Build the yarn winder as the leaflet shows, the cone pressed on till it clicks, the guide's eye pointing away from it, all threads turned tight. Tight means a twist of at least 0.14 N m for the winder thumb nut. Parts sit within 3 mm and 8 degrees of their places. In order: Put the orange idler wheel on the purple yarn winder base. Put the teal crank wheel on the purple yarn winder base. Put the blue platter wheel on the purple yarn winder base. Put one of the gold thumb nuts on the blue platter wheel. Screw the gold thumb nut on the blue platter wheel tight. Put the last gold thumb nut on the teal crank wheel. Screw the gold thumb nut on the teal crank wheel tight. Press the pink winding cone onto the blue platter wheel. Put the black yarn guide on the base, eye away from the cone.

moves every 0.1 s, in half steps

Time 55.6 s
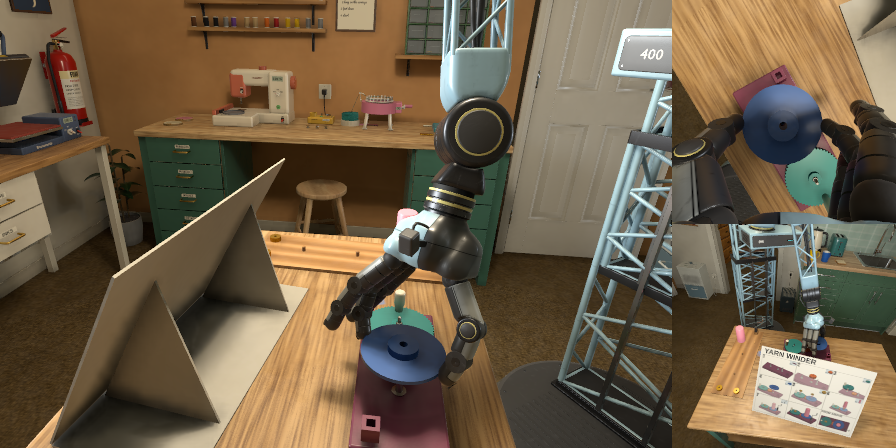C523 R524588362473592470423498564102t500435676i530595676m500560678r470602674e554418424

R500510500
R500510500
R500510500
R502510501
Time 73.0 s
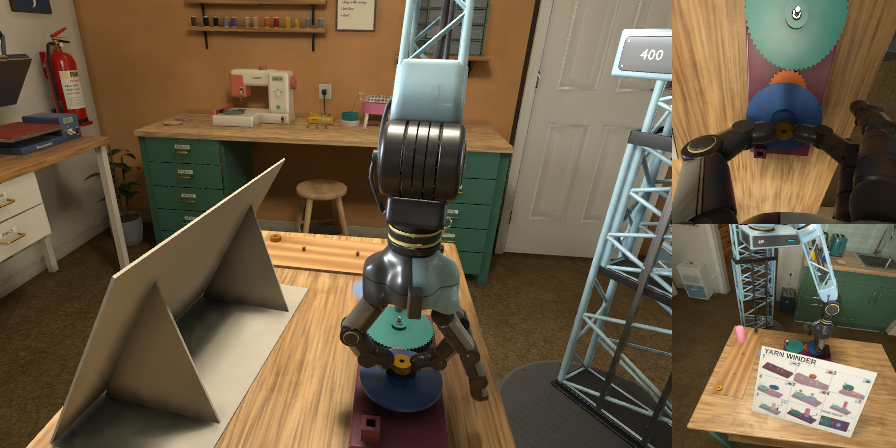C523 R523596362500600500599500485019t500478657i530594676m500521660r470595676e549432422

R500500500502594501500
R500500500502598501500
R501500498500600500500
R500500500501604498500
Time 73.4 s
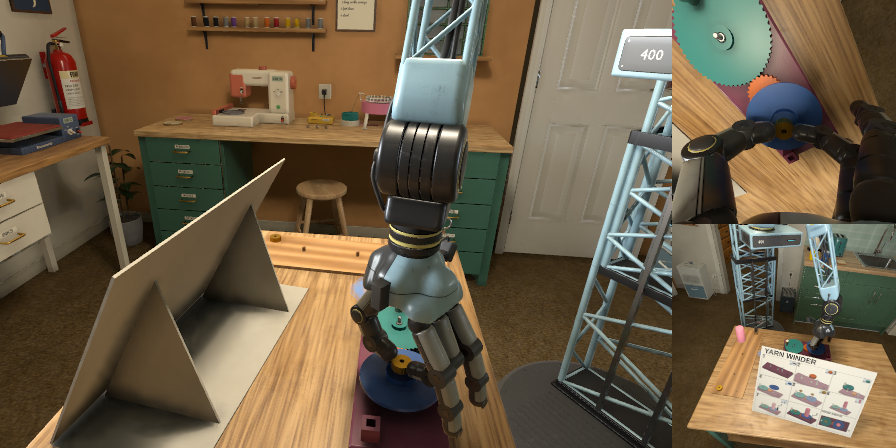C523 R523596361500600500564500423019t500478657i530594676m500521660r470595676e553428412

R500500500501608498500
R498502499502610501500
R498500499502612501500
R498500499500614500500
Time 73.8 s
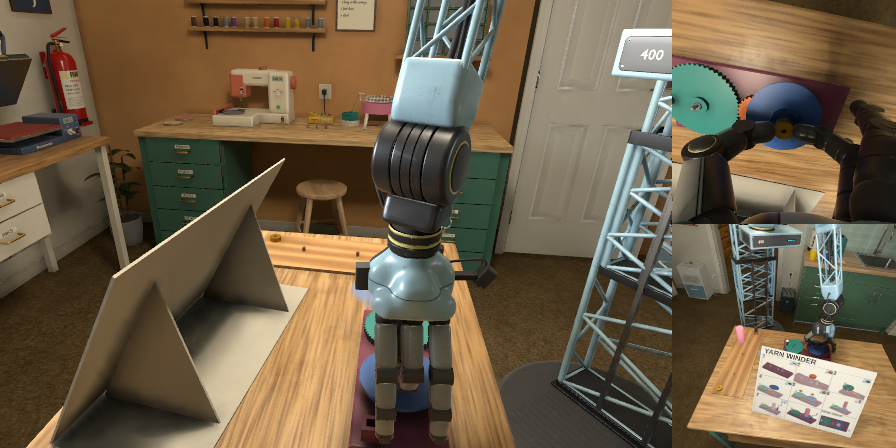C523 R523596361500600501488501401019t500478657i530594676m500520660r470595676e558425401

R498502499500614500500
R498502499500614500500
R498500499500614500500
R497500501500614500500
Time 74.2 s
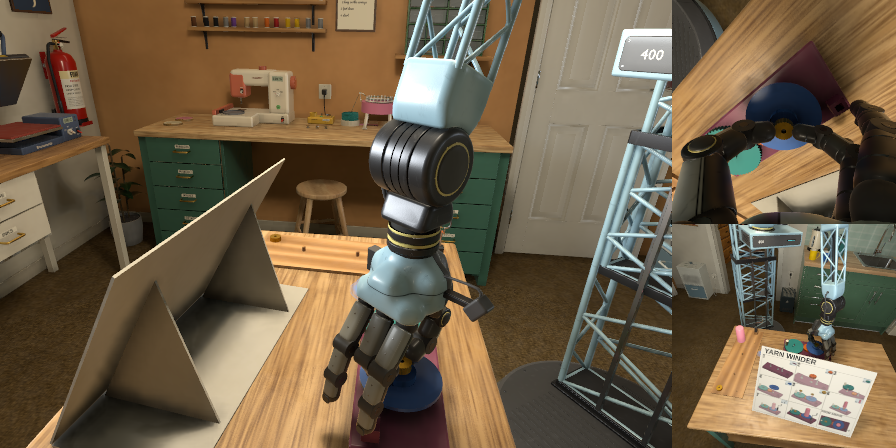C523 R523596361500600500418500442019t500477657i530594676m500520660r470595676e563423391

R496502501502614501500
R496502501502614501500
R497500501500612500500e521504463
R497500503499612502500
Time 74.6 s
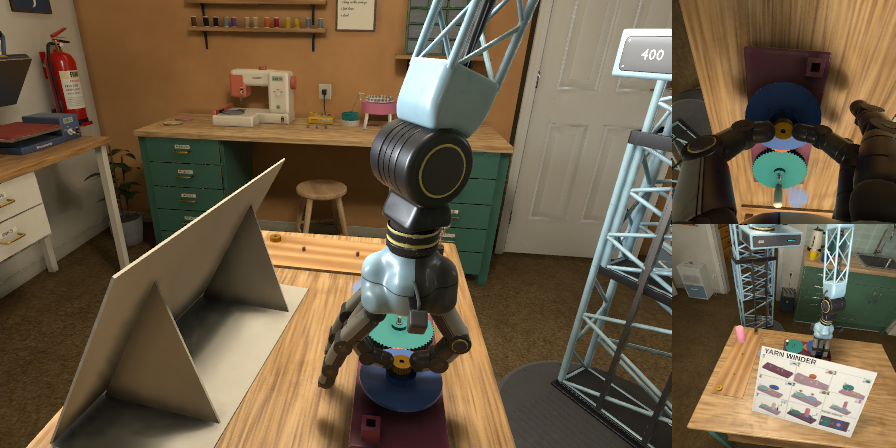C523 R523596361501600500402501522019t500477658i530594676m500520660r470595676e568423382

R497502503502614501500
R497502503502614501500
R497502503502614501500
R497502503499614502500
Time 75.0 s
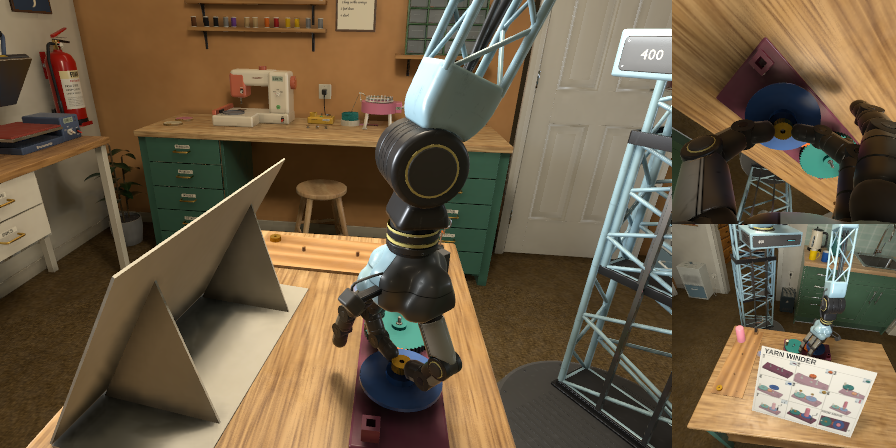C523 R523596361501600500451500587019t500477658i530594676m500519660r470595676e574424373

R497502503501614503500e528512461
R497502503502610501500
R497502503502608501500
R497502503500606500500
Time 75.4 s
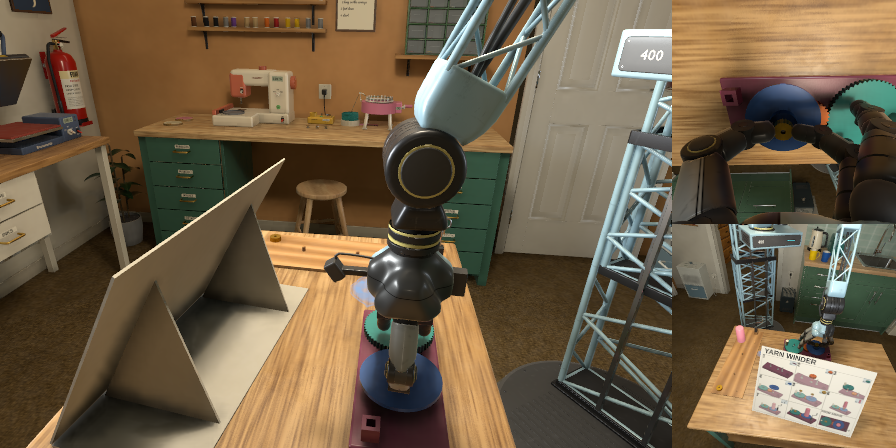C523 R523596361500600500529500596019t500477658i530594676m500520660r470595676e581427364

R497502503500600500500
R497502503500566500500
R497502503502526501500
hold
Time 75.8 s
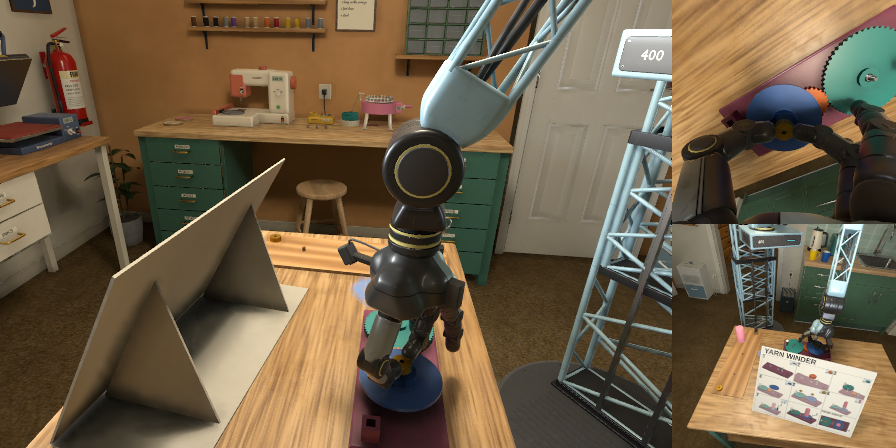C523 R523596361499600500564501577019t500478657i530594676m500520660r470595676e585429359

Rt500505498m500488494
R500500500500500500500
hold
hold
hold
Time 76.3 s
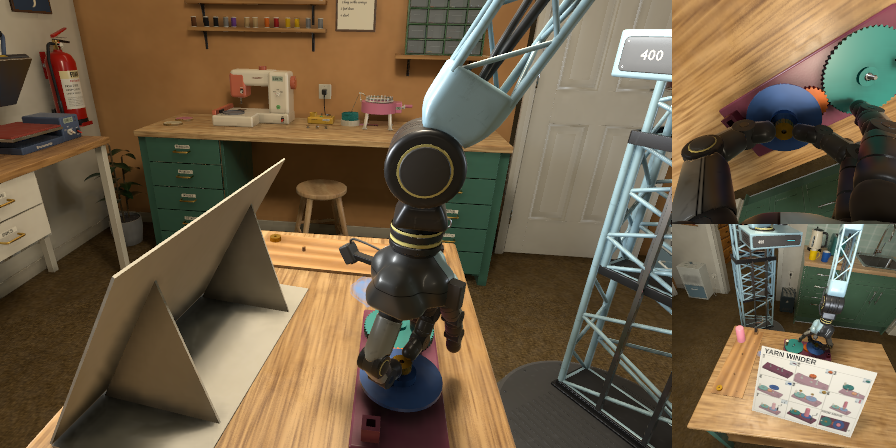C523 R523596361499600500565501576019t500478658i530594676m500520660r470595676e586429358

R500500500
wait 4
R497502503t500503499m500494497
R496502505501494498500t500501500m500499500
R496502505501490498500t500499500m500501500
R499502504501480498500
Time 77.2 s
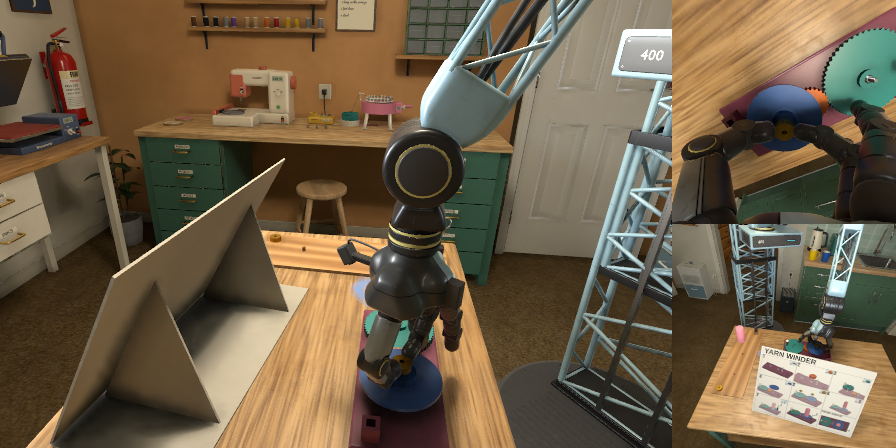C523 R523596361499600500563501578021t500477658i530594676m500522660r470595676e585429359

R501502504501448498500t500498500
R501502503501416498500t500498500i500502499m500501500r500502499
R499502502500398500500t500495500i500504498m500504499r500504498
R502502501499392497500t500494500i500516491m500504500r500515492
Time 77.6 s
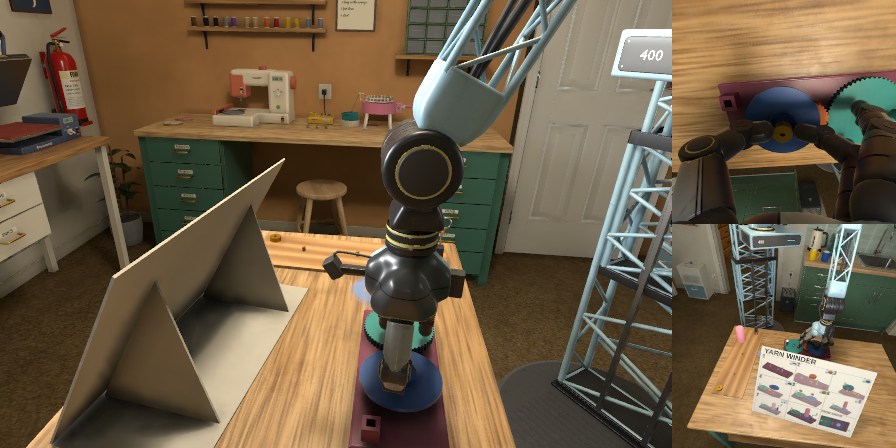C523 R523596362500600500516500599026t500474658i530596675m500523660r470596675e580427364

R502500501499388497500t500495500i500520489r500520488
R500500500500386500500t500498500i500516490r500519488
R501500498500386500500i500512492r500515489
R501500498498386499500t500501500i500510492r500509493
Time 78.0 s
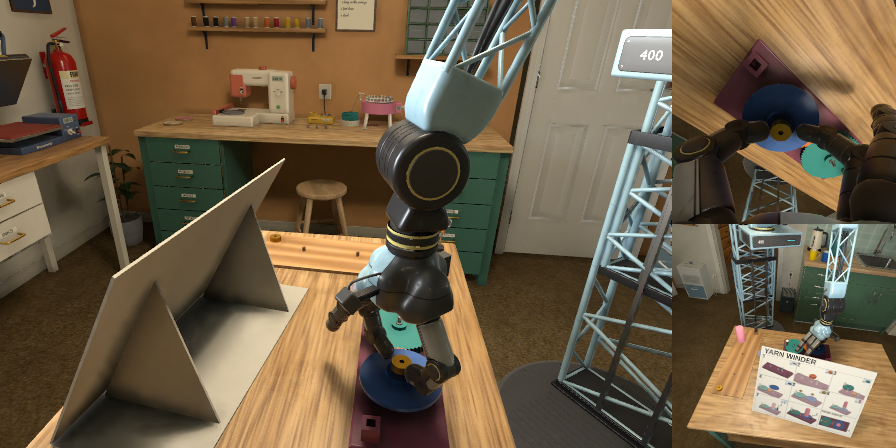C523 R523596362500600500437500578032t500470658i530616664m500526660r470618662e574425374

R498500499499388497500i500508494r500506495
R500500500501388498500
R501500498500386500500i500502498
R501500496498386499500r500501499
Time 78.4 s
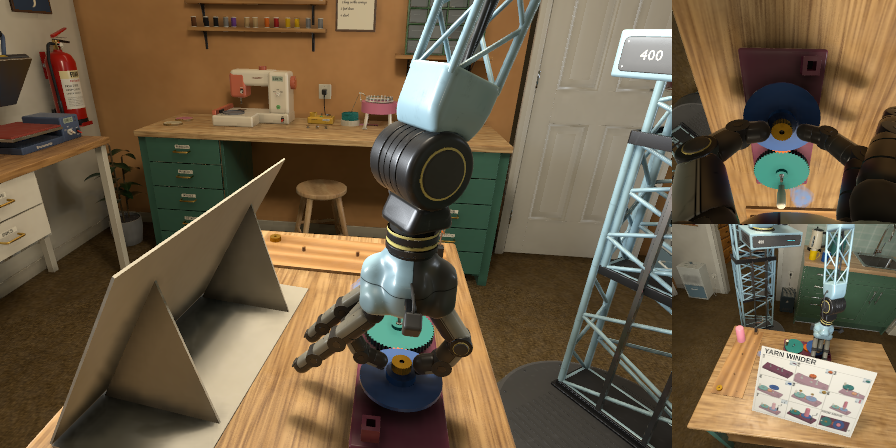C523 R523596361500600501400500506032t500471657i530624657m500526660r470624657e568424383

R500500500499388497500
R500500500499388497500i500504496
R501500498500388500500i500505496
R503500499500386500500
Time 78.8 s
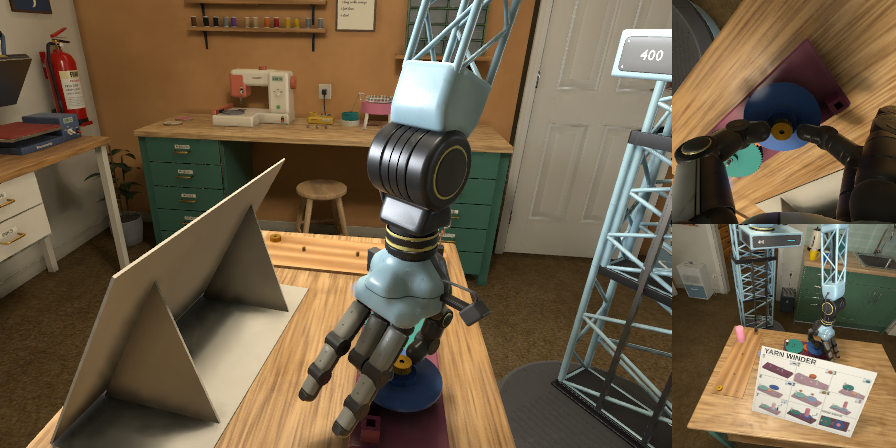C523 R523596361500600500429500430032t500471658i530622659m500526660r470624657e562424392

R503500499498386499500i500503497
R502502501498388499500
R501502503500388500500
R502500501500388500500
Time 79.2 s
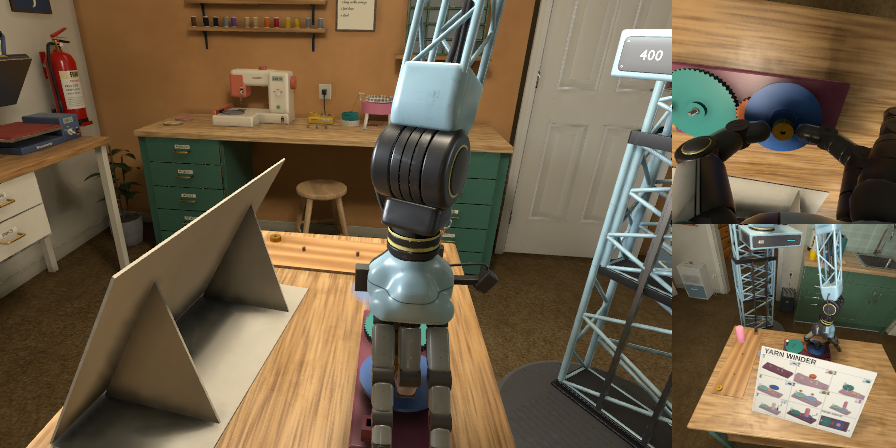C523 R523597361500600500504500400032t500471658i530625657m500526660r470624657e557426402

R503500499500388500500
R502500501498390499500
R502500501498394499500
R502500501498400499500
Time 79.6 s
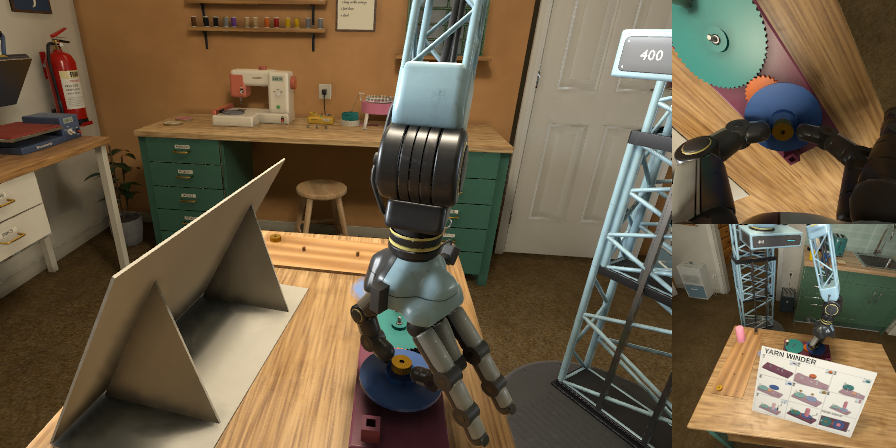C523 R523597361500600500575500434032t500471658i530625656m500526660r470624657e552429413

R502502501500402500500
R500500500500404500500
R500500500500410500500
R499500502500442500500e489516534
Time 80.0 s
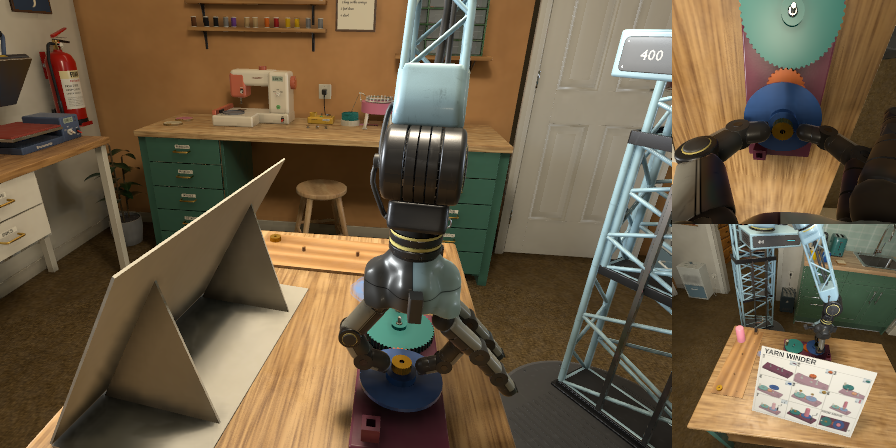C523 R523597361500600500600500498032t500471658i530625656m500526660r470624657e549433421

R500500500500476500500
hold
hold
R499500502t500501500m500499500
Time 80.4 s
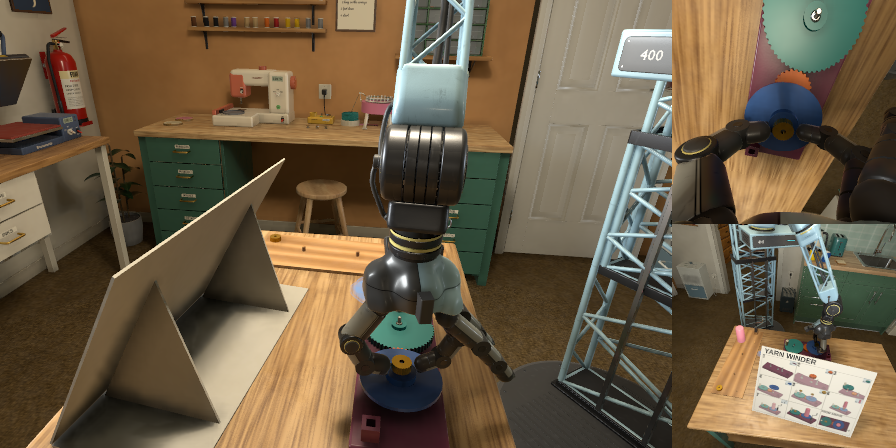C523 R523597361500600501600500509032t500471658i530625656m500526660r470624657e548435424

R499500502498502499500t500505500m500495500
Rt500508500
R500500500500502500500t500510500m500495500
R500500500500506500500t500498500m500495500
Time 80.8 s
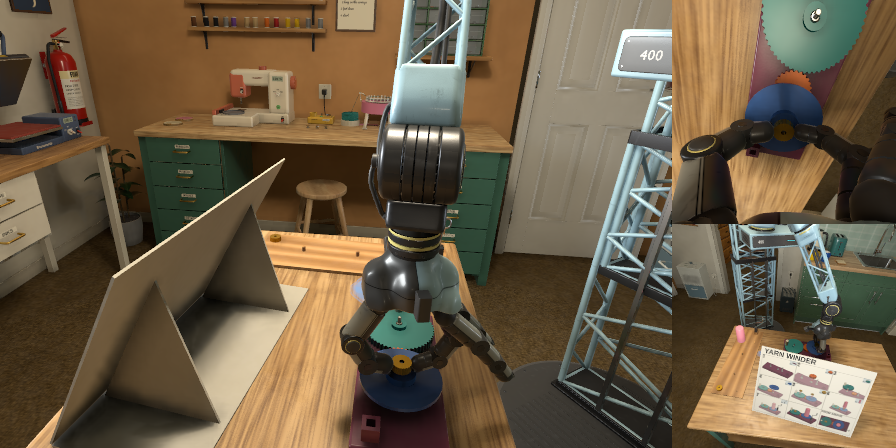C523 R523597361500600500600500508022t500476658i530625656m500522660r470624657e548435424

R502500501500508500500t500498499i500499501m500497498r500499501
R502502501500508500500t500501498i500494505m500493496r500496504
R500500500500512500500t500505497i500493506m500491495r500493506
R498500499500542500500t500506497i500493506r500492506
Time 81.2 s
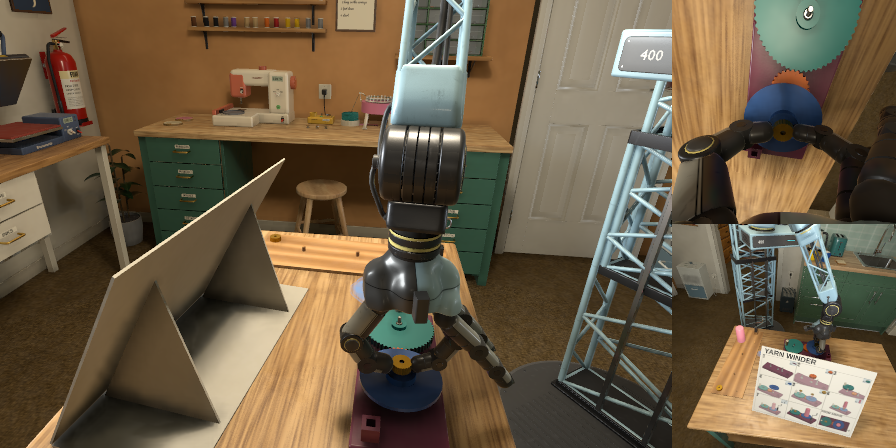C523 R523597361500600500600500501021t500475657i530621660m500520659r470621660e548434423

R498500499502574501500t500507498i500492506m500491497r500492506
R499498497502594501500t500506498i500492506r500492506
R501498498500598500500i500492506m500490496r500492505
R501500498500600500500i500492505r500492505
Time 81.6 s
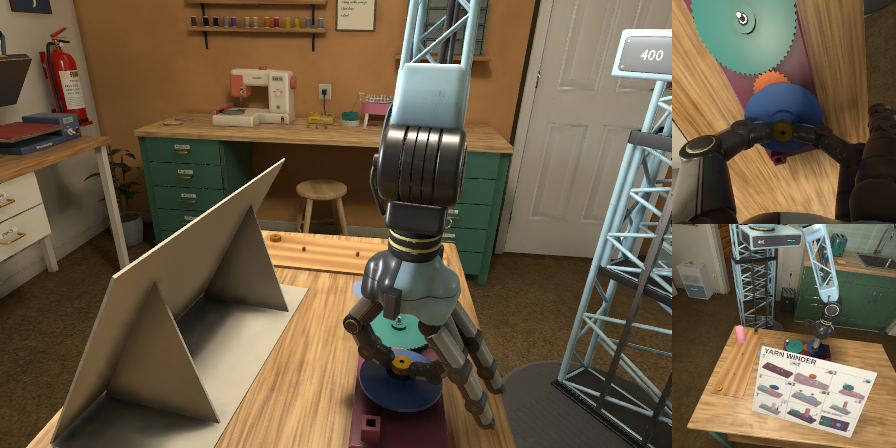C523 R523597361500600500582500443020t500476657i530612667m500520659r470611667e551430415

R499500497500604500500i500492505r500492505
R499498497502608501500i500492505r500492505
R500498500503610499500i500492504r500492505
R498500499501612498500r500492504
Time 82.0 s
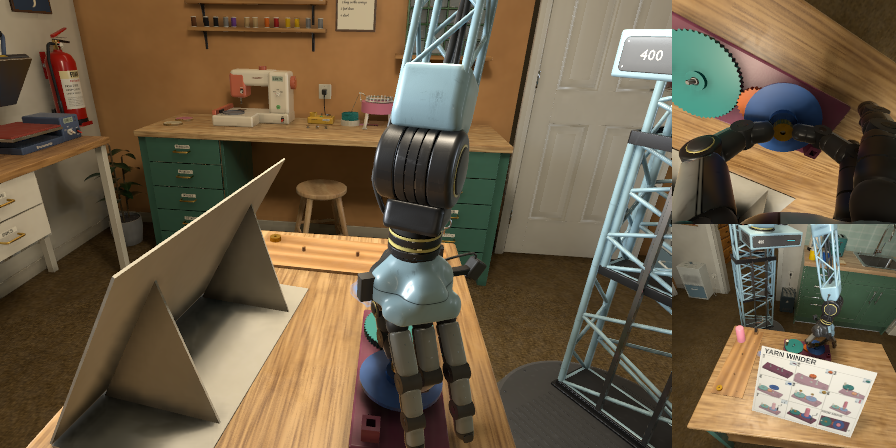C523 R523597361500600500518500402020t500476657i530602673m500519659r470601673e556426404

R498500499500614500500
R498498499502614501500i500496502m500491496
R498500499502614501500i500496502r500498501
R500500500502614501500
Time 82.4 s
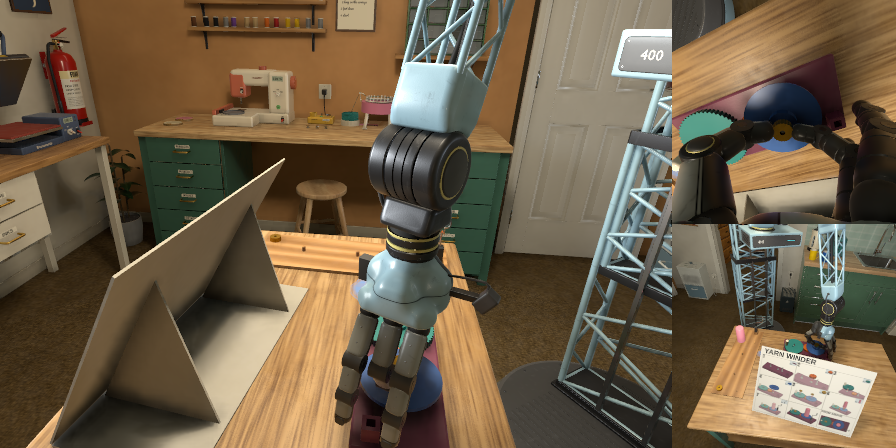C523 R523597361500600500439500421020t500476657i530596676m500519659r470596676e561425394

R500498500500614500500
R500500500500614500500
R500500500500614500500
R500498500502612501500
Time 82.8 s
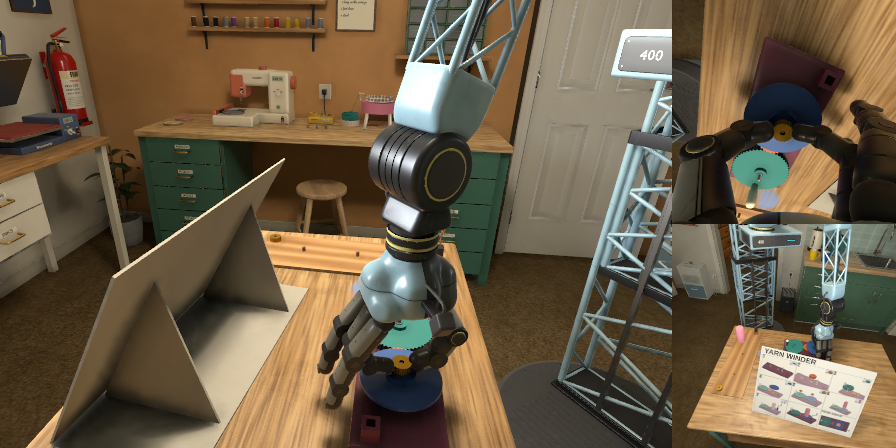C523 R523597361500600499400500492020t500476657i530595676m500519659r470595676e566424385

R500498500502612501500e527502458
R500500500502614501500
R500500500500614500500
R500498500500614500500
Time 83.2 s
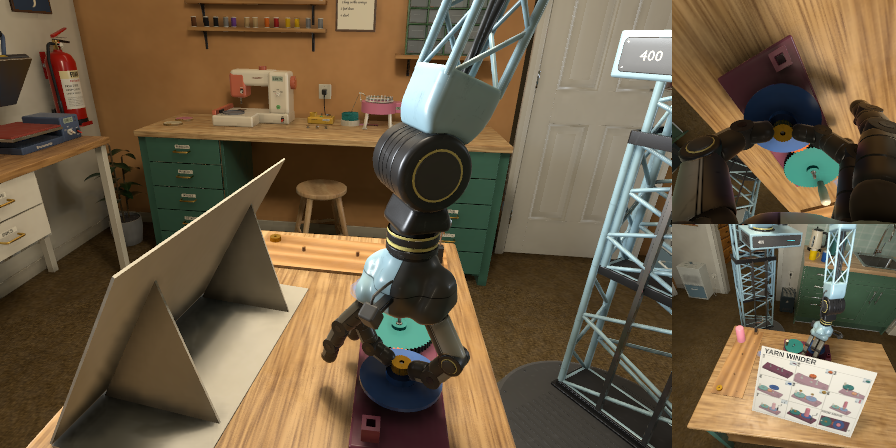C523 R523597361500600500427500569020t500476657i530595676m500519660r470595676e572425376

R502498501500614500500
R502500501502612501500
R503500499502610501500
R501498498502608501500
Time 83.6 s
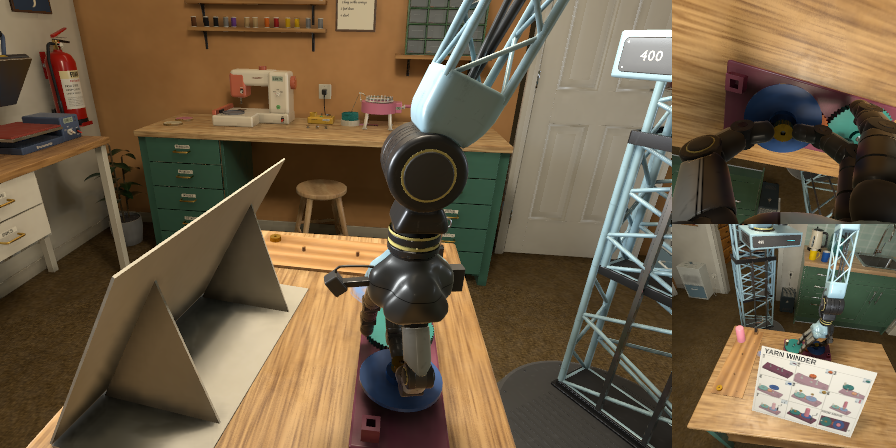C523 R523597361500600500501500600020t500476657i530595676m500520660r470595676e579427366

R500498500500606500500
R500498500500600500500
R500500500500566500500
hold
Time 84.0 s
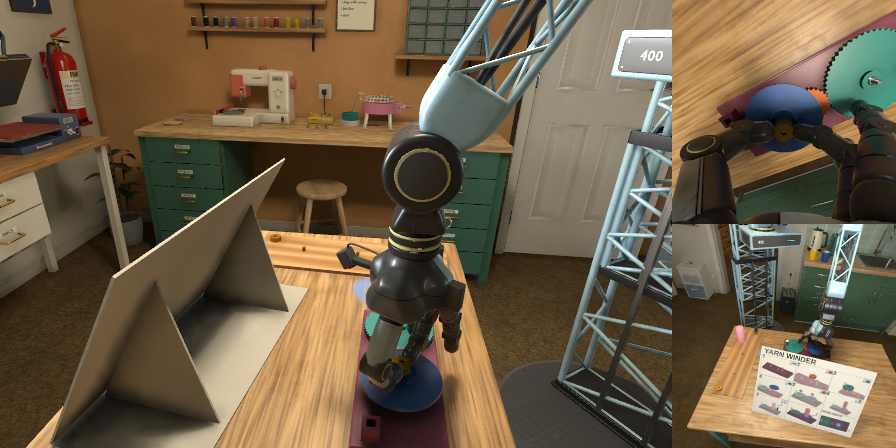C523 R524597361500600499563501577020t500477657i530595676m500520660r470595676e585430359

R500498500
R500498500502498501500
hold
hold
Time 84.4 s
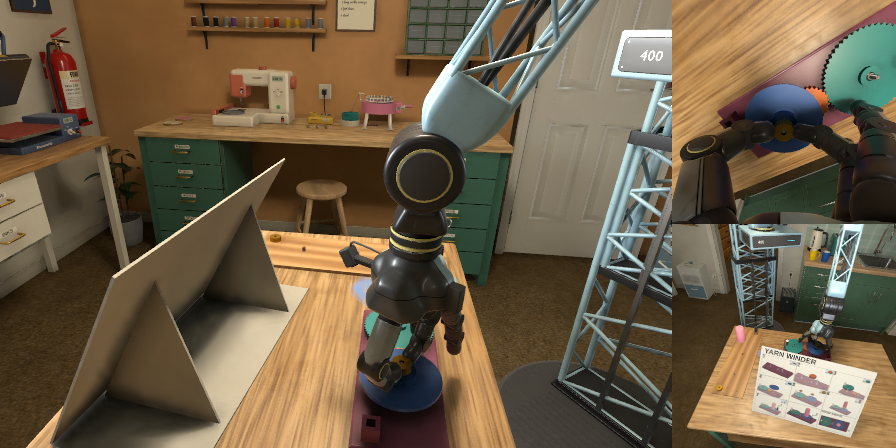C523 R524597361499600500565501576020t500477657i530595676m500520660r470595676e586430358

R500500500500500500500
hold
hold
hold
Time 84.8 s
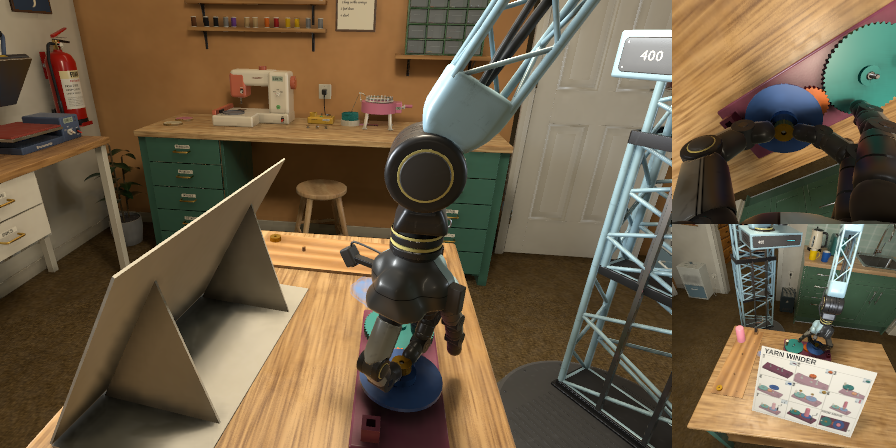C523 R524597361499600500566501576020t500477657i530595676m500520660r470595676e586431358

R500498500501496498500
R500498500501494498500t500502499m500495498
R500500500501490498500t500499500m500499500
R500500500498480499500m500501500
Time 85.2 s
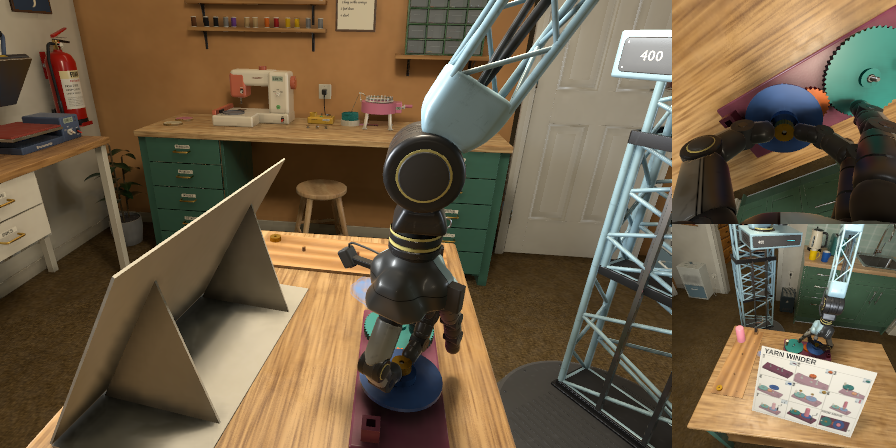C523 R523597361500600500562500578022t500476657i530595676m500522661r470595676e586431358

R501500503498446499500t500499500
R501500503501414498500t500499500
R499500502501396498500t500498500m500501499
R500500500501392498500t500495500i500505497m500504499r500505497
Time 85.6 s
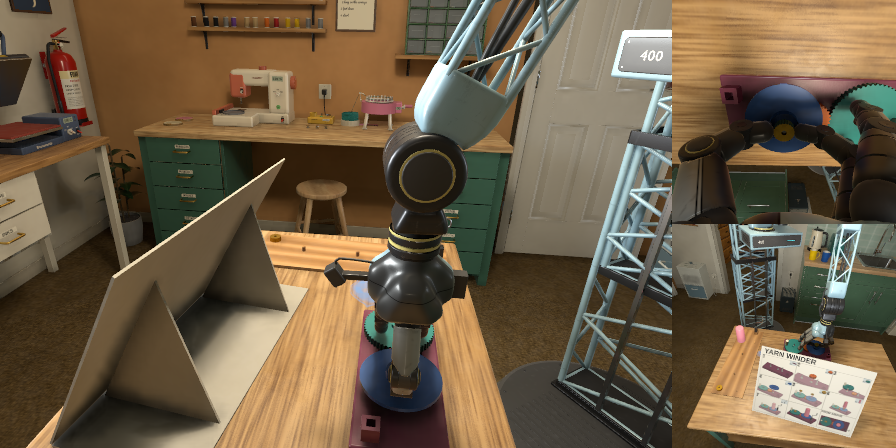C523 R523597361500600500505500600025t500475657i530595676m500523660r470595676e581428364

R499500502500390500500i500517491m500505499r500517491
R500500500500388500500t500497500i500517491m500503500r500520488
R500500500499386497500i500516490r500516490
R498500499499386497500i500512491r500513490
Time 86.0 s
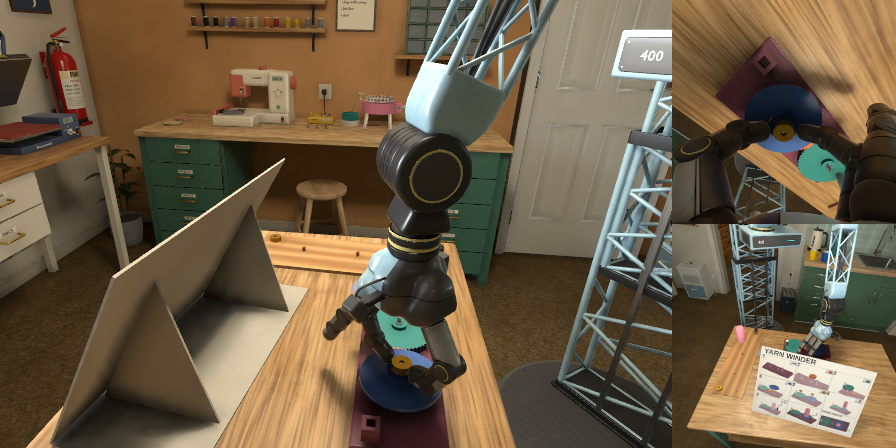C523 R523597361500600500430500571032t500471657i530614666m500527660r470615665e574425373

R497500501498386499500i500511491r500510492
R500500500500386500500i500508493r500507494
R501498498500386500500
R501500498499388497500i500503498
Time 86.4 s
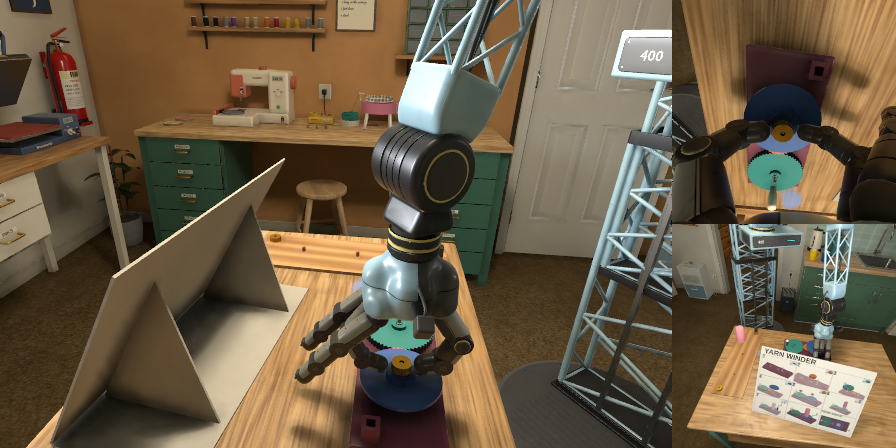C523 R523597361500600500400500495033t500471657i530623658m500527660r470624658e568424382

R500500500499388497500r500501499
R500500500500388500500
R501498498500386500500
R503500499500386500500
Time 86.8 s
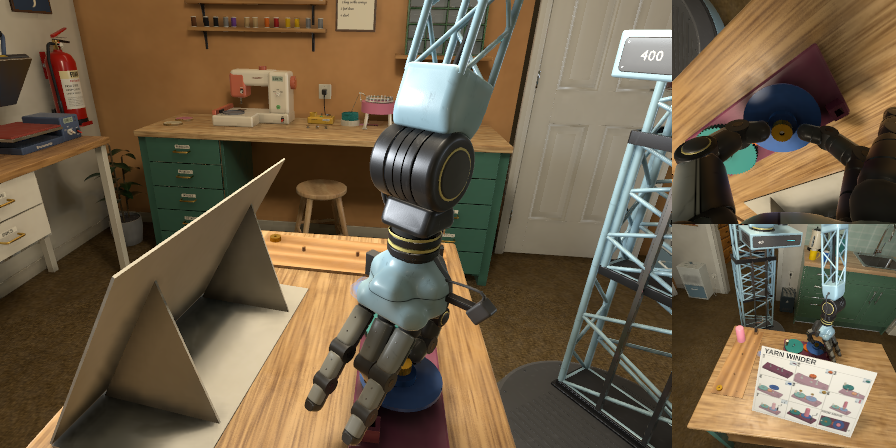C523 R523597361500600501437500423033t500471657i530625657m500527660r470624657e563424391

R501500503498388499500
R502500501499388497500
R502500501500388500500
R500500500500388500500
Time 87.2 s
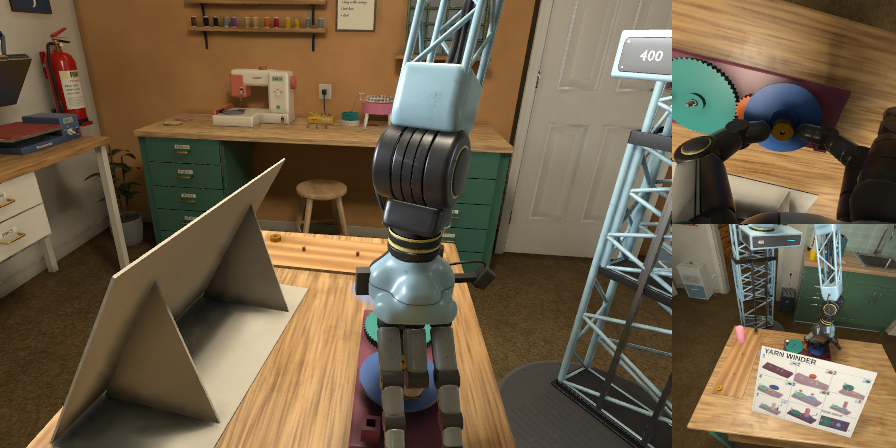C523 R523597361500600500515500401033t500471657i530625657m500527660r470624657e557426401

R502500501500388500500
R499500502498390499500
R502500501498394499500
R500500500498400499500
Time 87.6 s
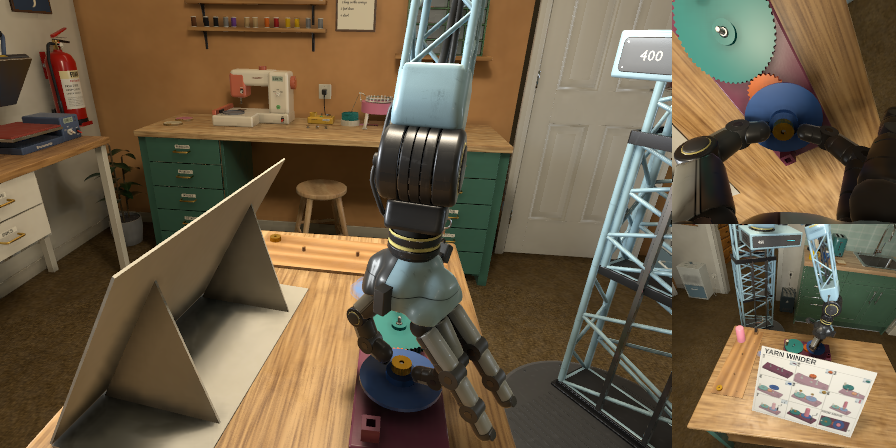C523 R523597361500600500581500442033t500471657i530625657m500527660r470625657e552429413

R502500501500402500500
R499500502500404500500
R499500502500410500500
R499500502498442499500
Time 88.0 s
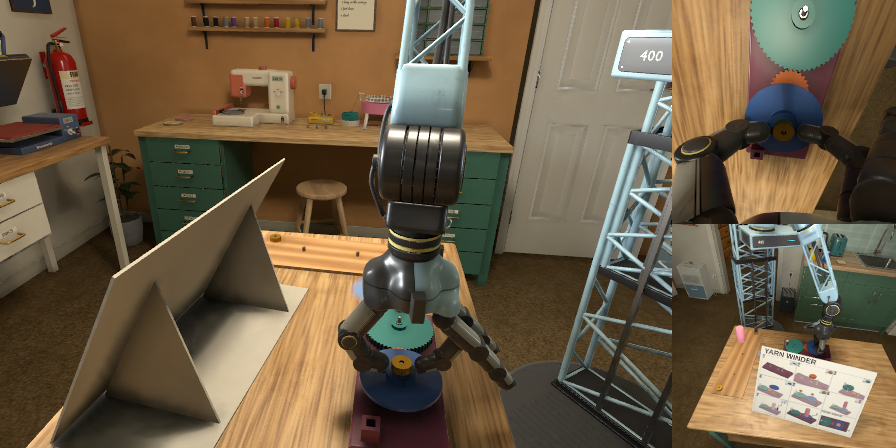C523 R523597362500600500600500504033t500471657i530625657m500527660r470625657e549433422

R500500500498476499500
hold
hold
Rt500501500m500499500
R503500499500502500500t500505500m500495500
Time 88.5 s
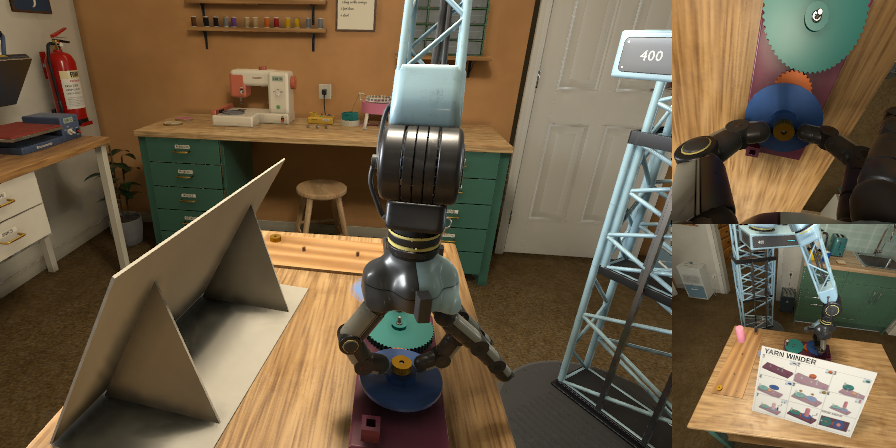C523 R523597361500600500600500509032t500471657i530625657m500527660r470625657e548434424

Rt500508500m500492500e500500500
R501500498500504500500m500497500
R499500502500506500500t500500499i500498501m500498499r500499501
R500500500500506500500t500501498i500495505m500496497r500494505
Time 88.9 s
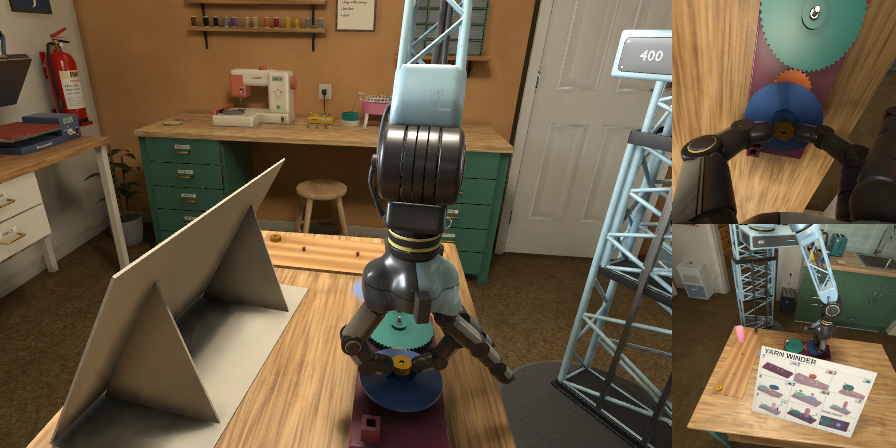C523 R523597361500600500600500506023t500476658i530624658m500522660r470624657e548434423

R502500501500506500500t500503498i500493506m500492496r500493506
R500500500500512500500i500492506r500492506
R500498500502542501500t500506498i500492506m500492497r500492506
R500498500502576501500i500492506m500492497r500492506
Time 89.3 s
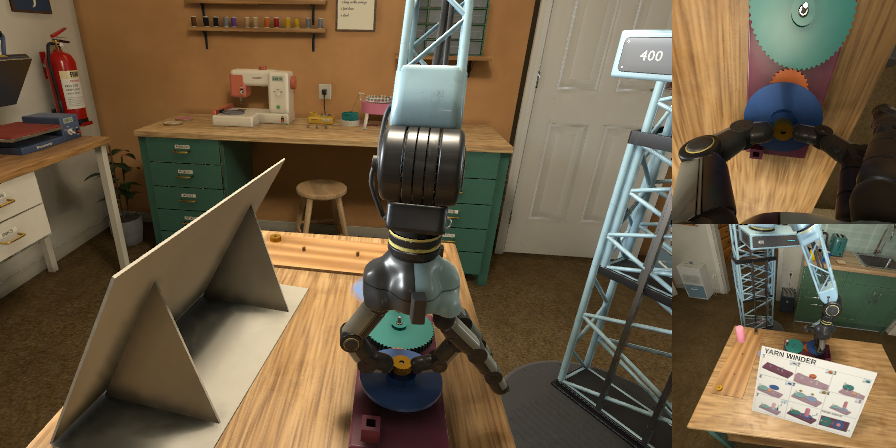C523 R523597361500600500600500492021t500476657i530615665m500520659r470615664e549433421

R501498498500594500500t500506498i500492505m500491497r500492505e515480463
R500498500500598500500t500507498i500492505r500492505
R500500500500600500500i500492505r500492505
R503500499502604501500i500492505r500492505
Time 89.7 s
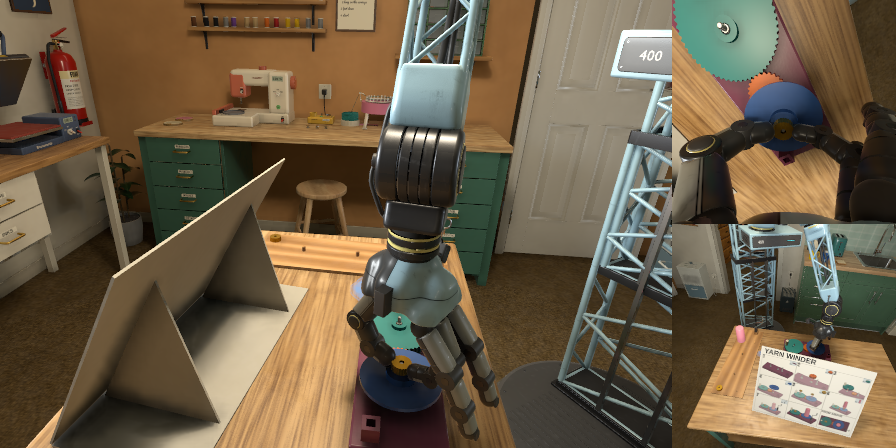C523 R523597361500600500571500429020t500476657i530606671m500520659r470606671e552429412

R503500499502608501500i500492504r500492504
R503500499500612500500r500493504
R503500499500614500500
R503500499500614500500i500496501r500496502
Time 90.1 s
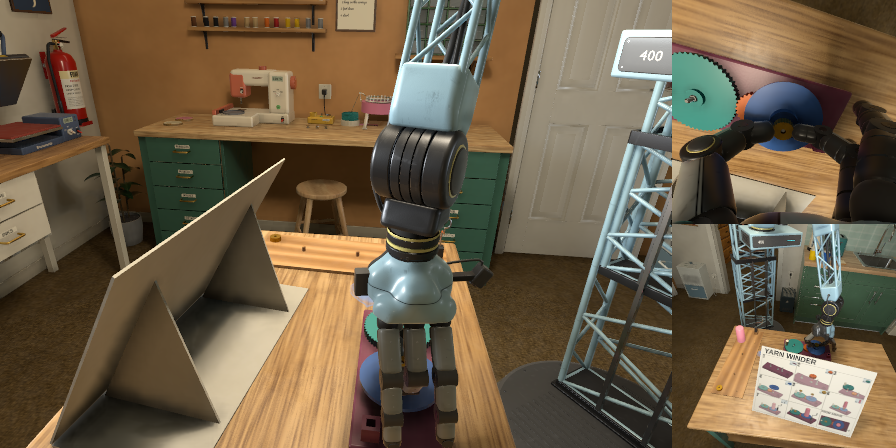C523 R523597361500600500497500400020t500476658i530598675m500520659r470597675e557426402

R503500497502614501500
R501500496502614501500
R501500496500614500500
R501500496500614500500
